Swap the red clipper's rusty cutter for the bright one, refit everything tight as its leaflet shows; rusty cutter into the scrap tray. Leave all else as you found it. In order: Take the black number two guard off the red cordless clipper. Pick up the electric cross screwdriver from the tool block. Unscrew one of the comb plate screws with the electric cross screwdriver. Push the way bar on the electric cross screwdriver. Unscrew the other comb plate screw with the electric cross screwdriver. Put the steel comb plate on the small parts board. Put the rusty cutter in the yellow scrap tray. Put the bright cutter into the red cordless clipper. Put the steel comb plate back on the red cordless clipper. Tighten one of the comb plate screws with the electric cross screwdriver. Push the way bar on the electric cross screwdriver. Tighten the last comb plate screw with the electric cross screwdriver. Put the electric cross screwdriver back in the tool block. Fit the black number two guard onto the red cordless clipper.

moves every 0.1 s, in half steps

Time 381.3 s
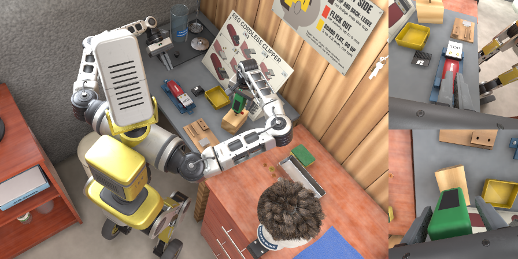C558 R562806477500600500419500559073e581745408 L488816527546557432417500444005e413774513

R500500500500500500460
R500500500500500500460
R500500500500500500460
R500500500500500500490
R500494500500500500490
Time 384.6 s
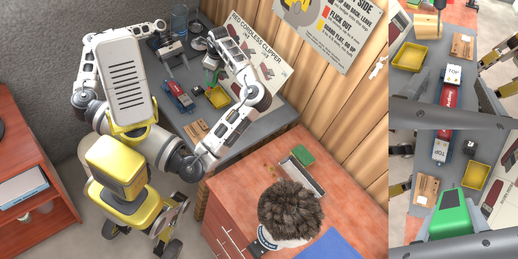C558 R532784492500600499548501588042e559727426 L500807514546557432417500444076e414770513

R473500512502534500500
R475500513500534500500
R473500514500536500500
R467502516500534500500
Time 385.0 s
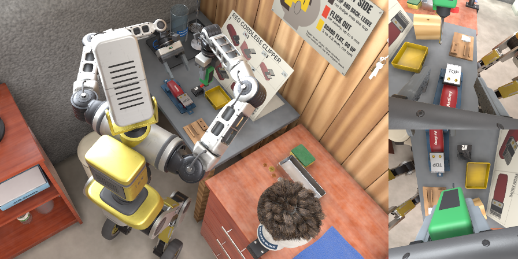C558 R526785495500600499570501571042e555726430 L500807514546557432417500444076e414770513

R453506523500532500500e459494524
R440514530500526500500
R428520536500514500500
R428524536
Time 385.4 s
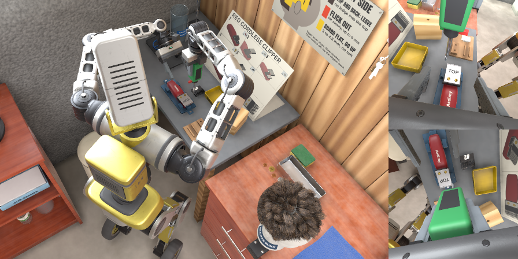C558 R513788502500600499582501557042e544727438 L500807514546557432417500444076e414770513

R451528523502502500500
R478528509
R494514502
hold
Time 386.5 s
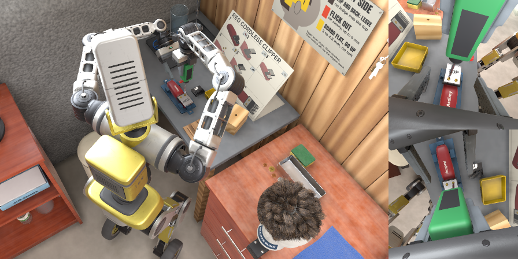C558 R506793505500600500583500556042e539730442 L500807514546557432417500444076e414770513

L518498471
L528500458
L534500456
L532500472
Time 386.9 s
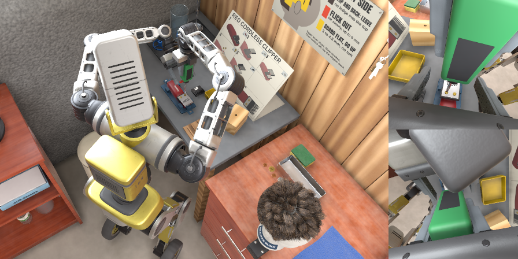C558 R506793505500600500583500556042e539730442 L507807505546557432417500444076e415771513

L526500495
L521500509
L515500511
L492500508
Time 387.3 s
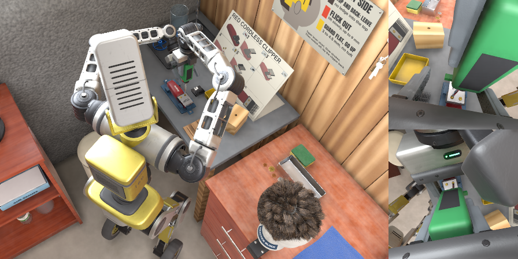C558 R506793505500600500583500556042e539730442 L510807506546557432417500444076e420771513

L466500508e470492500
L450500531504500502500
L443502555508500506500
L447510561521500515500
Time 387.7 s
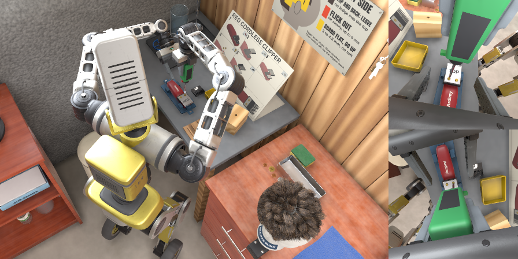C558 R506793505500600500583500556042e539730442 L499808515544562435418500443076e414770513

L453514557535500524500
L457516551542500530500e494452498
L459516548544500530500
L461516548546500531500
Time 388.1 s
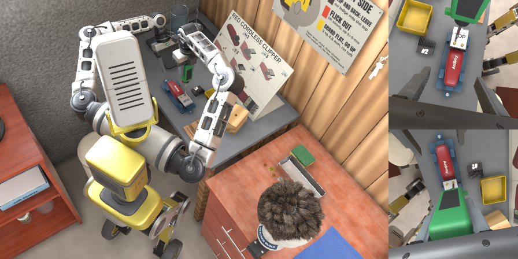C558 R506793505500600500583500556042e539730442 L490811526528587460418500443076e412761513

L461514548546500531500
L461512548544500532500
L463510548544500530500
L468508540535500524500e504470496
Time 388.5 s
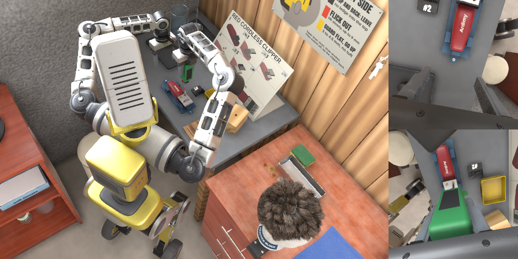C558 R506793505500600500583500556042e539730442 L481814537506599491418500443076e412754512

L478506527525500519500
L489502515515500509500
hold
L498500500
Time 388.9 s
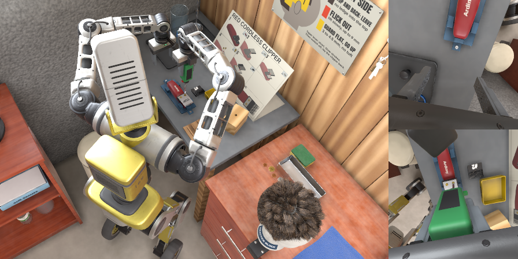C558 R506793505500600500583500556042e539730442 L479815540501600500418501443076e413751512

hold
hold
R500506498
R498514498
R498516500
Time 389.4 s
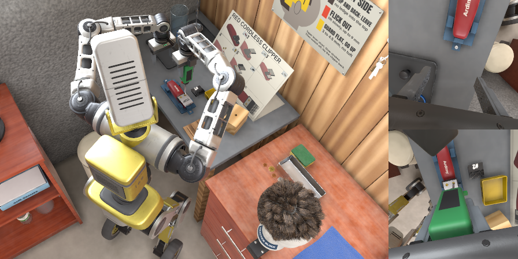C558 R506795505500600500583500556042e540730442 L479815540501600500418501443076e413751512

R500514500
R500512500
hold
hold
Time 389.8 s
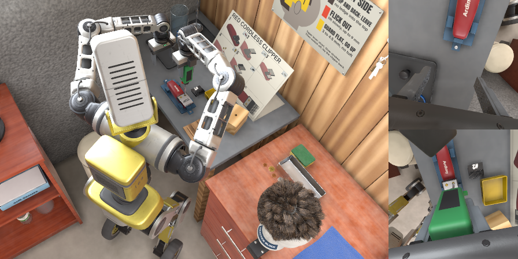C558 R506795505500600500583500556042e540731442 L479815540501600500418501443076e413751512

hold
hold
hold
hold
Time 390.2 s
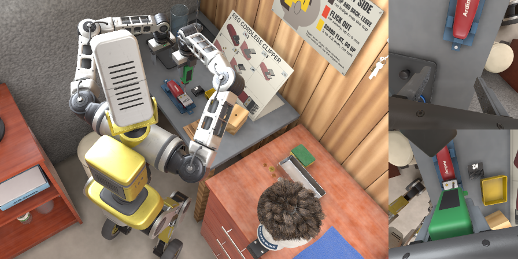C558 R506795505500600500583500556042e540731442 L479815540501600500418501443076e413751512

hold
hold
hold
hold
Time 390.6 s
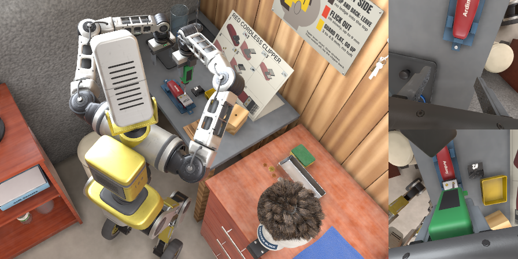C558 R506795505500600500583500556042e540731442 L479815540501600500418501443076e413751512

hold
hold
hold
hold
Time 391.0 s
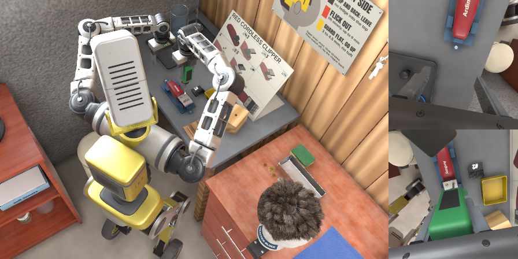C558 R506795505500600500583500556042e540730442 L479815540501600500418501443076e413751512

hold
R498516500
R498516500
hold
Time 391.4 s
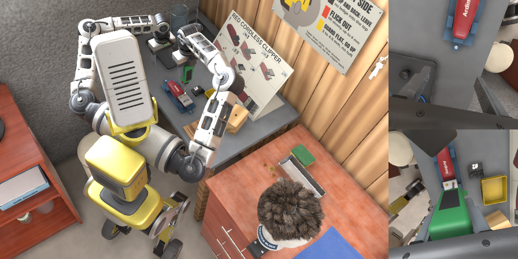C558 R506795505500600500583500556042e539730442 L479815540501600500418501443076e413751512

hold
hold
R500516500
hold
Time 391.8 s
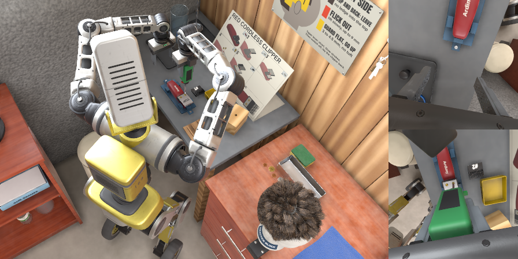C558 R506795505500600500583500556042e539730442 L479815540501600500418501443076e413751512

hold
hold
hold
hold
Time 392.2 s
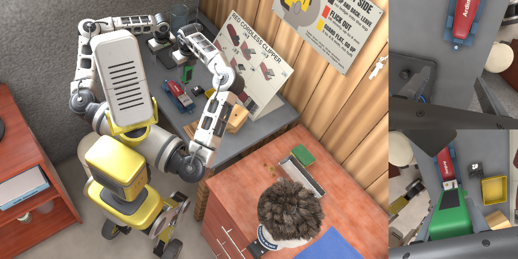C558 R506795505500600500583500556042e540730442 L479815540501600500418501443076e413751512

hold
hold
hold
hold
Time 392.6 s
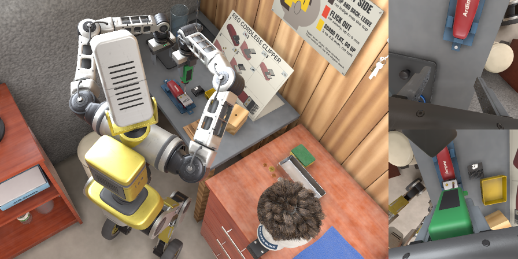C558 R506795505500600500583500556042e540730442 L479815540501600500418501443076e413751512

R500500500
R498486498
R488480493
R477484485
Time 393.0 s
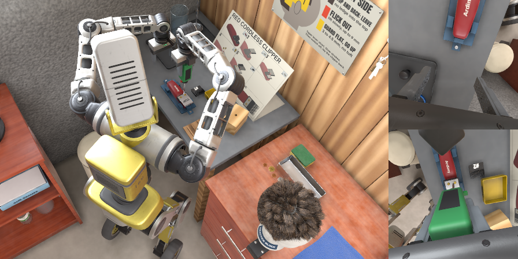C558 R504792504500600500583500556042e539729442 L479815540501600500418500443076e413751512

R479498485
R485504489
R492504494
hold
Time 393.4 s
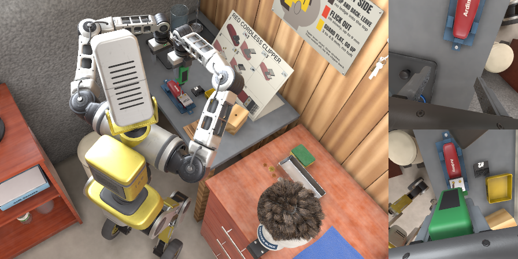C558 R501793502500600500583500556042e539728441 L479815540501600500418501443076e413751512

hold
hold
R500506500
R500514500e496500502
R500518500
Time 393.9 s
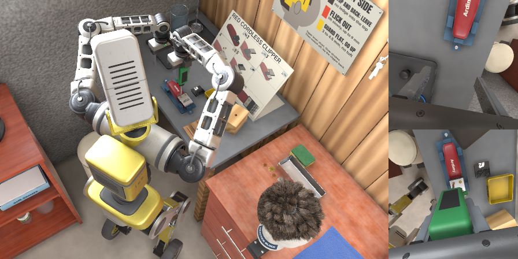C558 R501795502500600500583501556042e538728441 L479815540501600500418500443076e413751512

R500514498
R498514500
hold
hold
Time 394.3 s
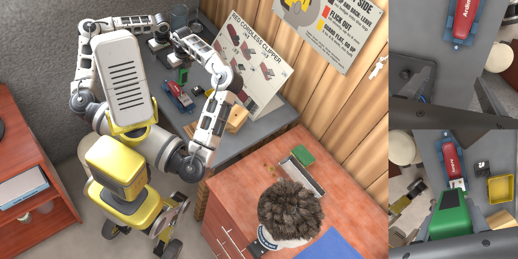C558 R501795502500600500583500556042e538728442 L479815540501600500418501443076e413751512

hold
hold
hold
hold
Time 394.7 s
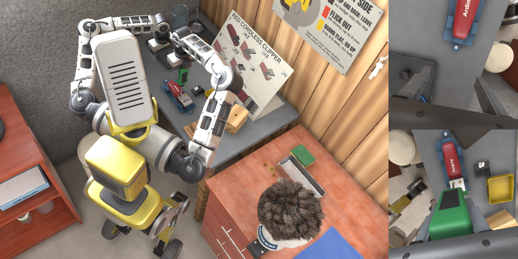C558 R501795502500600500583500556042e538728442 L479815540501600500418501443076e413751512

R500514500
hold
hold
hold
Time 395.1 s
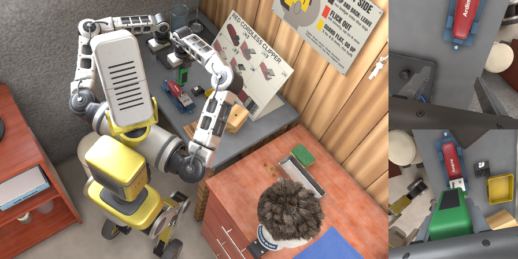C558 R501795502500600500583500556042e538728442 L479815540501600500418501443076e413751512

hold
hold
hold
hold
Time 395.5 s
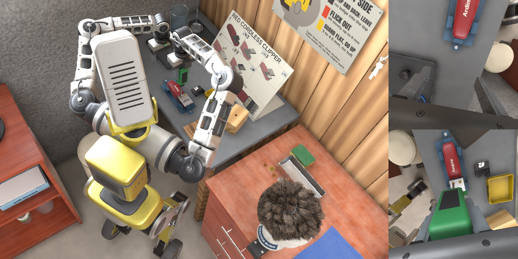C558 R501795502500600500583500556042e538728441 L479815540501600500418501443076e413751512

R500516500
hold
hold
R498516500
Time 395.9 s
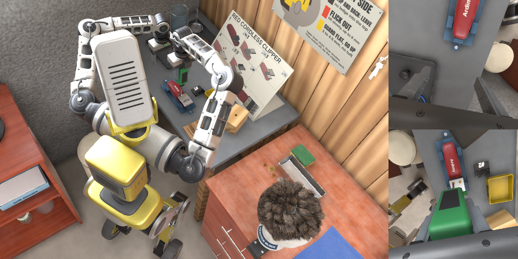C558 R501795502500600500583500556042e538728441 L479815540501600500418501443076e413751512

hold
hold
R500516500
hold
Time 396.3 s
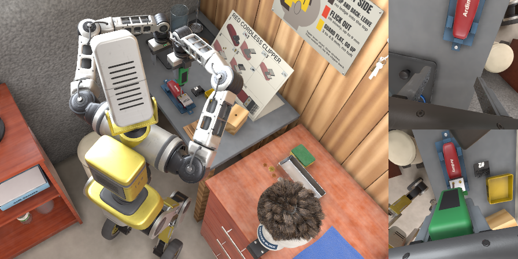C558 R501795502500600500583500556042e538728441 L479815540501600500418501443076e413751512

hold
hold
hold
hold
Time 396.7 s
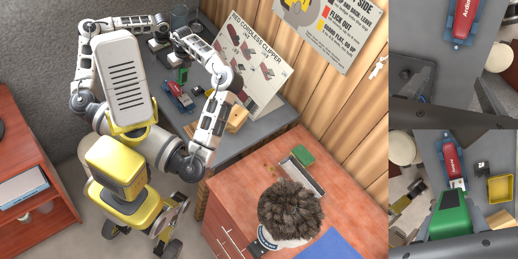C558 R501795502500600500583500556042e538728441 L479815540501600500418501443076e413751512

hold
hold
hold
hold
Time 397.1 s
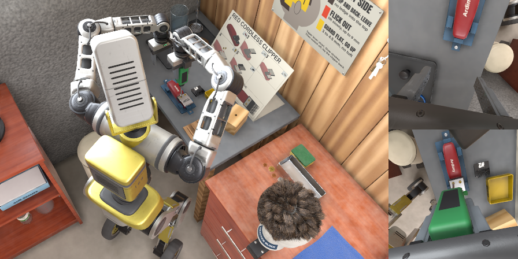C558 R501795502500600500583500556042e538728441 L479814540501600500418501443076e413751512

hold
R500512500
R500496500
R502476500
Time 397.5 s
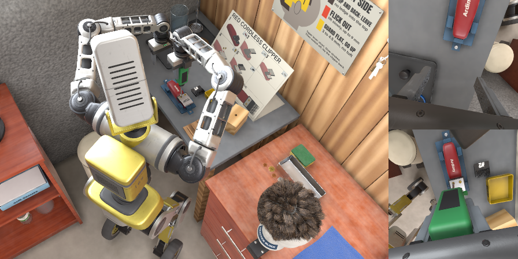C558 R501795502500600500583500556042e538728441 L479815540501600500418500443076e413751512

R516460493
R535460484500502500500
R561472472
R580480465
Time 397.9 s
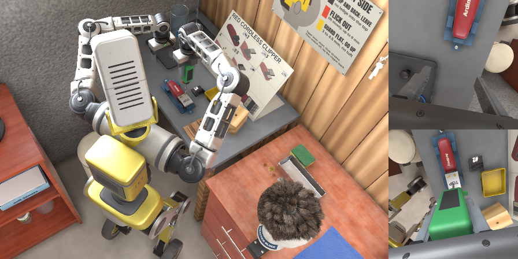C558 R509787499500600500583500556042e544725436 L479815540501600500418501443076e413751512

R590484461
R590484459e557488445 L502500496500500500482
R590484461e551490445 L509506483
R590484461e551498445 L522510467
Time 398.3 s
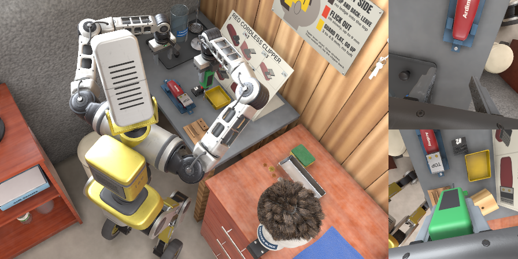C558 R529784490500600500583500556042e558722424 L480815538501600500418501443058e413751512

R590486461e549502445 L537516448
R590484461e545504445 L548520431
R590484461e539506446 L550522425
R590486459 L552522423
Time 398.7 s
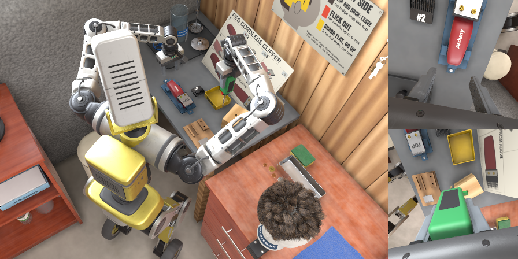C558 R549781481500600500583501556042e568723411 L489819524501600500418501443058e419751512

R588484461 L552522423
R586484463 L552522425500502500500
R570488470 L552522425e560500493
R549492477 L548520427
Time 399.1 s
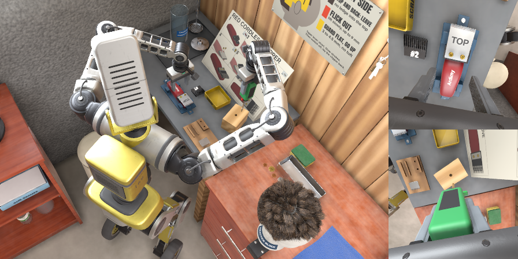C558 R567778473499600500583501556042e574727401 L501824507500600500417500444058e431752511

R525494489 L539516442
L528512458
L515506479
hold
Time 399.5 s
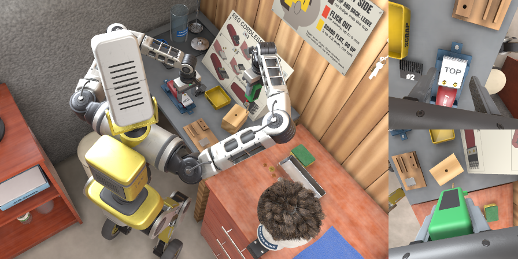C558 R571778471500600500583500556042e575727400 L507827498500600500417500444058e439753509

hold
hold
L500516500
L500532500500498500500
L500538500
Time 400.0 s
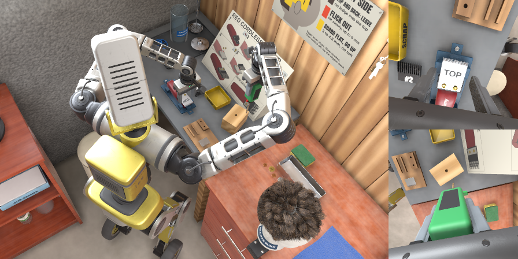C558 R571778471500600500583500556042e575727400 L508830498500600500418500443058e439755510

L500532500
L500520500
hold
hold
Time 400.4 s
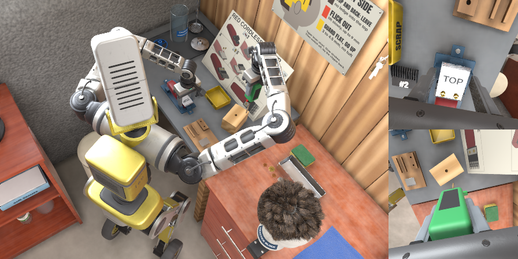C558 R571778471500600500583500556042e575727400 L508835498500600500418500443058e440758510

hold
L498498500500500500478
hold
L500500500
hold
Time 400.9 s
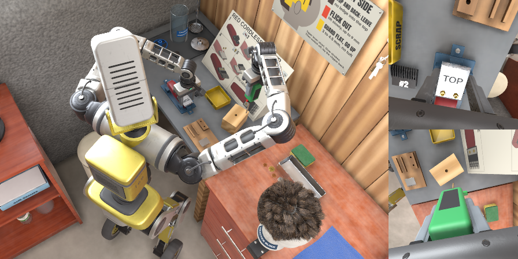C558 R571778471500600500583500556042e575727400 L507835498500600500418500443045e440758510

L500494500
L500482500
L500470496e496478498
L501462490e500474496
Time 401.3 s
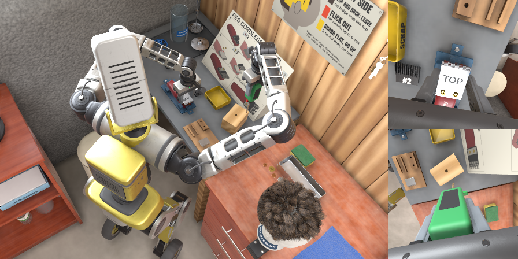C558 R571778471500600500583500556042e575727400 L507830497500600500418500443045e439755510

L504470470e510480493
L510492435498502500500e523490491
L515508411500504500500
L516514401500504500500
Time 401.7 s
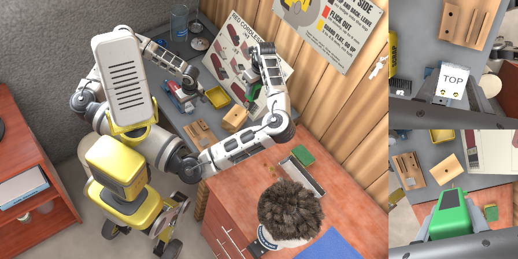C558 R571778471500600500583500556042e575727400 L510829482500600500417500445045e444752508

L513514409
L510512427500502500500
L507508454
L503504480
